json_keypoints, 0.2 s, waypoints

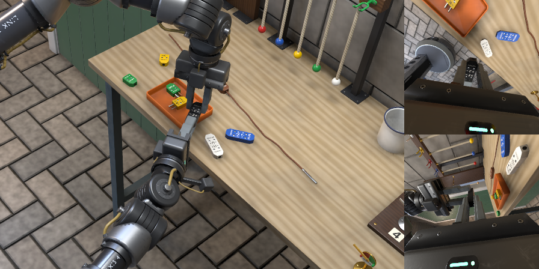R 581 375 119, 26 96 0, 0 0 -100, 12. L 593 426 131, -4 -15 -99, 96 -27 0, 24. Camera 580 -579 1163, 2 66 -75, 100 5 7
{"right": {"points": [549.1, 258.8, 119.4, 580.8, 374.6, 134.8, 580.7, 374.5, 103.0]}, "left": {"points": [598.7, 444.0, 249.1, 614.7, 420.0, 130.6, 572.1, 432.0, 130.6]}}

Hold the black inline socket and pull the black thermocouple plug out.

{"right": {"points": [544.3, 240.0, 118.5, 575.4, 355.9, 128.5, 575.3, 355.9, 108.5]}, "left": {"points": [599.1, 447.5, 249.4, 605.1, 428.2, 130.6, 584.5, 433.9, 130.6]}}
